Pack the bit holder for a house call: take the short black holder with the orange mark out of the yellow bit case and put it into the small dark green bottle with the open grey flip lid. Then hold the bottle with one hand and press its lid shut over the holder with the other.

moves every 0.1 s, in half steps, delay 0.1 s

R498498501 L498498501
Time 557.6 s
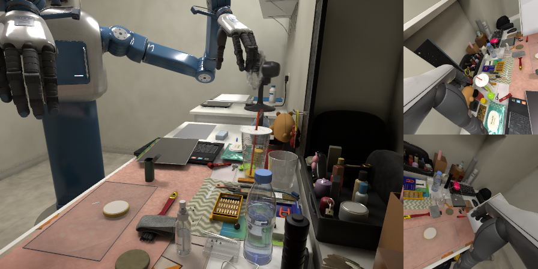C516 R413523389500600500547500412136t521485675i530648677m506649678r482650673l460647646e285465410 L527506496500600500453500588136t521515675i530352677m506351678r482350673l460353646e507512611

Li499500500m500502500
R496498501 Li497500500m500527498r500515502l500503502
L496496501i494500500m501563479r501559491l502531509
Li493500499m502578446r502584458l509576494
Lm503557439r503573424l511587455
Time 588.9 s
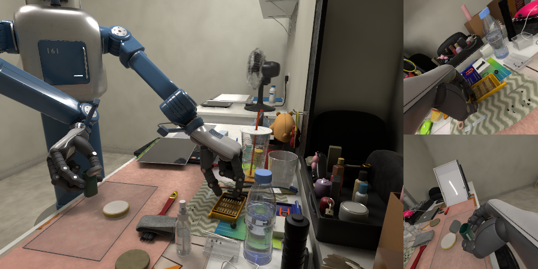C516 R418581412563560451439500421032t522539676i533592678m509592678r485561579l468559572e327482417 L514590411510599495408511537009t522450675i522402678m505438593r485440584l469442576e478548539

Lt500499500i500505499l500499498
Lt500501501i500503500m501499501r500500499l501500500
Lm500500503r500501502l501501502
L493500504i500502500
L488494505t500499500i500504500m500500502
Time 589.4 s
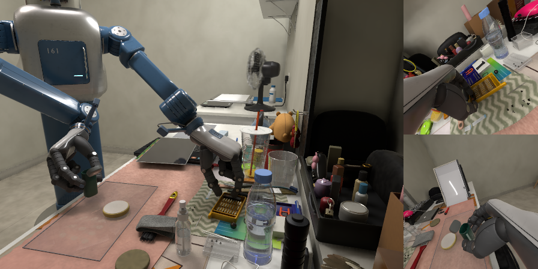C516 R418581412563560451439500421032t522539676i533592678m509592678r485561579l468559572e327482417 L514590411510599495408511537008t522450675i522404677m506437592r485440583l468442575e478548539

L490488506t500497499i500506499m501500500r500499499l501500500
Rt500512497i500494499 L495482503i500507499m500499500l500500499
L502482499503504505500t500503500i500503499m500500503r500500501l500500501
L510488494504506507500t500512501i500497500m500500505r500503505l501502504
L514494495504506509500t499517502i499494501m499500512r500505507l500501504
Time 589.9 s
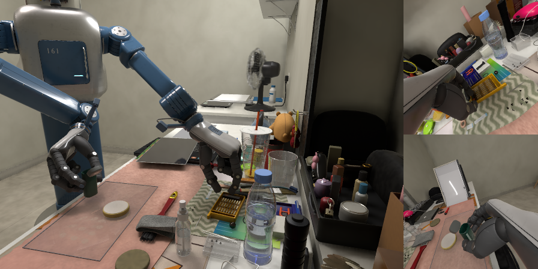C516 R418581412563560451439500421032t521539676i534592678m509592678r485561579l468559572e327482417 L513588411508600497408509539006t522450675i522407677m507438593r485440584l468442576e478548539

L514496495504506509500t500514501r500503506
L515492495504506509500m500500507r500501504l500500502
L514492495504506509500t500503500m500499504r500500503l501500502
Lm500499503r500499502l501500502
Lr500499502l501500502
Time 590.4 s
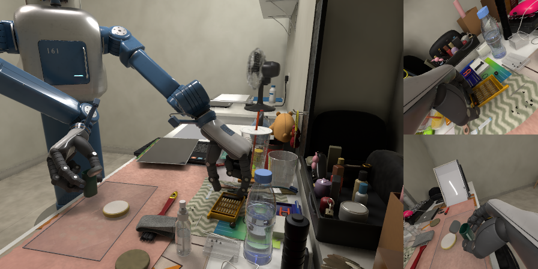C516 R418581412563560451439500421032t521539676i534592678m509592678r485561579l468559572e327482417 L517587410499600501410499544026t521466676i522397678m506440602r485444592l469444581e480543535

Lr500499502l501500502
Ll501500502
Ll501500502
L504500501500502498500
L508502502499502498500l501501501
L503504503499502498500
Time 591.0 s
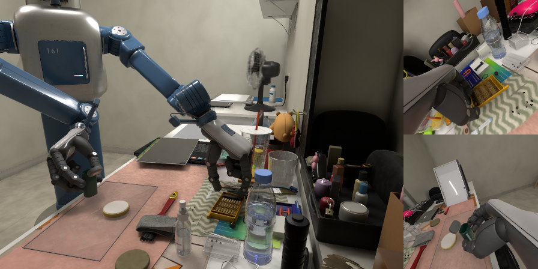C516 R418581412563560451439500421032t521539676i534592678m509592678r485561579l468559572e327482417 L517587409500600501410499544026t521466676i522397678m506440603r485443594l470444584e480543535

Rt502511497i499493498 L497504503
L495504503
L496504501i500502500m500498503
L496504501t500496500i500506500
Li500509500
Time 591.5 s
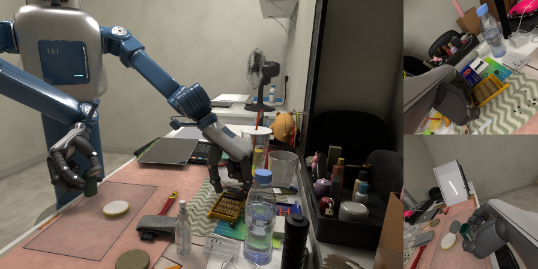C516 R418581412563560451439500421032t521539676i534591678m509592678r485561579l468559572e327482417 L518589410501600500411501545026t521466676i522397678m506440603r485443594l470445584e480544536

L496498501499500498500i499511499
L495498503t500502500i499507499
Lt500501500i500502499
L498500501500500498500t500496499i501506498m499499499r500499498l500500499
Li501506499m499500496r500500496l501500496
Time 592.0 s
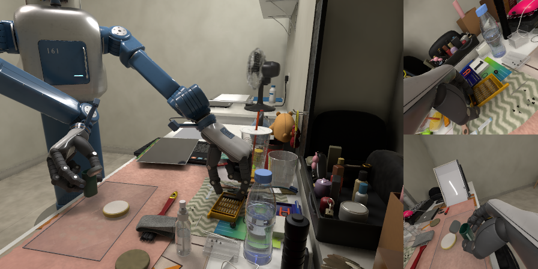C516 R418581412563560451439500421032t521539676i534591678m509592678r485561579l468559572e327482417 L518590410502600500411502545023t521465676i523402678m507439604r485443594l470445584e480545537

Lm499500495r500500496
Lm499500495r500500496l501499496
Lm499500496r500500496l501499496
Lm500499496r500499496l500499497
Lm500499497r500499496l500499497
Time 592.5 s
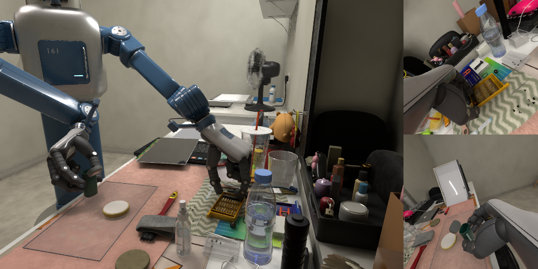C516 R418581412563560451439500421032t521539676i534591678m509592678r485561579l468559572e327482417 L518590410503600500411503545022t521464676i523403678m506439598r486443589l470444579e480545537

Lm500498498l500499498
L495498503497500495500i500506499m500499499r499498498
L493496504493500486500t501495500
L491494504491500479500r499498499
L489494504491500477500
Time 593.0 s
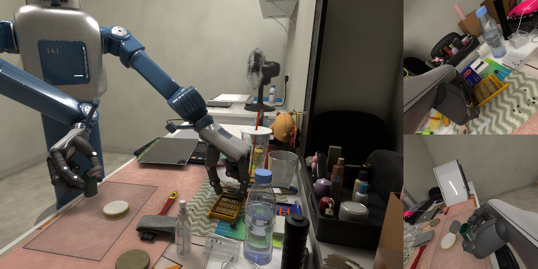C516 R418582412563560451439500421032t521539676i534591678m509592678r485561579l468559572e327482417 L517590410507600497411508545022t521464676i523403678m506438594r485442584l469442576e480546539

L489496504491500475500e499510514
L489494504491500475500t500496499i499506499m501500500
L491496504491500477500
L489498504491500477500
L489496504491500475500
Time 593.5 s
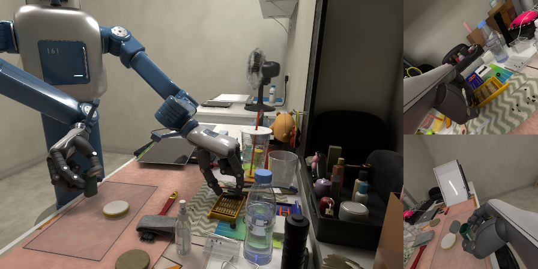C516 R418581412563560451439500421032t521539676i534591678m509592678r485561579l468559572e327482417 L516588411528595489415530543021t522463677i522403678m507438594r485441584l469442576e480550545

L489496504491500475500r500500499
L489498504491500475500t500496499i500507498
L489498504491500475500m501499500
L491498504491500477500
L491498504489500477500i500506499
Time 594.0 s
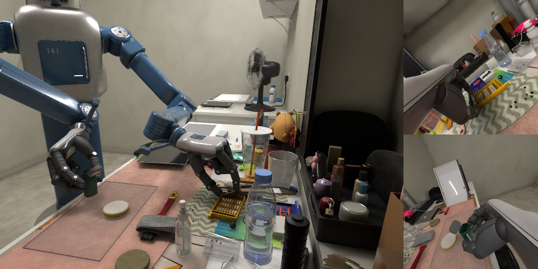C516 R418581412563560451439500421032t521539676i534591678m509592678r485561579l468559572e327482417 L515588411548586481424551540020t522463676i522404678m507438594r485441584l469442576e478554549

L491498504489500475500
L489500504491500475500
L491500502493500478500
L493500503492500482500l500499500
L495498503493500484500m501500501l500499500
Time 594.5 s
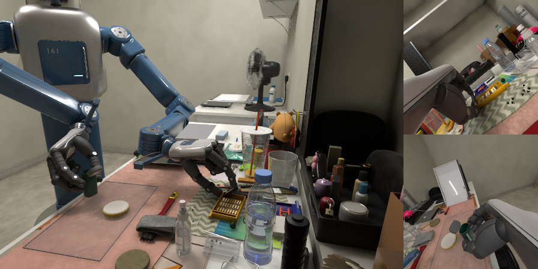C516 R418581412563560451439500421032t521539676i534591678m509592678r485561579l468559572e327482417 L514587411564572474436569535019t522462676i522405678m508437593r485441584l469442576e475557551

L496498501493500484500l501500500
L496498501493500484500l501501500e495500488
L496498501495500486500
L496498501495500486500
L494498501493500486500
